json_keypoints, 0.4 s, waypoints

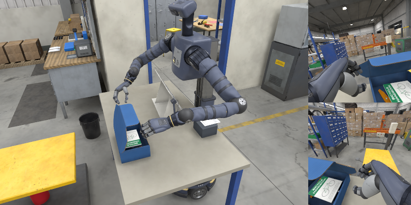R 528 54 1022, 6 59 -80, 100 -6 3, 31, tips 15 24 125, 21 70 126, 4 70 126, -12 71 121, -27 73 109. L 460 431 1038, 50 -40 -77, -87 -21 -45, 31, tips 15 -24 124, 21 -70 125, 4 -70 125, -13 -70 122, -27 -73 109. Base. Camera 634 1272 1720, -22 -83 -51, -96 28 -5
{"right": {"points": [520.6, -17.0, 1118.7, 502.8, 55.7, 1021.4, 553.9, 52.4, 1023.1], "thumb": [14.8, 23.8, 124.6], "index": [20.6, 69.7, 125.6], "middle": [4.1, 70.3, 125.6], "ring": [-12.4, 70.5, 121.5], "little": [-27.5, 72.9, 109.1]}, "left": {"points": [399.5, 478.7, 1130.5, 437.5, 425.1, 1026.9, 481.6, 436.0, 1050.0], "thumb": [15.1, -23.9, 124.3], "index": [21.3, -69.9, 125.2], "middle": [4.1, -70.0, 125.0], "ring": [-12.7, -70.5, 121.7], "little": [-27.2, -72.5, 109.4]}, "base": [0.0, 0.0, 0.000]}

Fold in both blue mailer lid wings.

{"right": {"points": [543.9, -33.3, 1126.5, 537.5, 54.9, 1041.3, 588.2, 43.1, 1041.2], "thumb": [14.7, 23.9, 124.8], "index": [20.5, 69.9, 125.6], "middle": [4.3, 71.0, 126.0], "ring": [-12.4, 70.3, 121.5], "little": [-27.5, 72.6, 109.1]}, "left": {"points": [473.6, 537.2, 1132.9, 485.7, 462.3, 1036.6, 533.8, 474.5, 1046.4], "thumb": [15.1, -23.5, 124.4], "index": [21.3, -69.8, 125.9], "middle": [4.1, -69.7, 125.2], "ring": [-12.7, -70.8, 121.7], "little": [-27.3, -72.7, 109.4]}, "base": [0.0, 0.0, 0.001]}
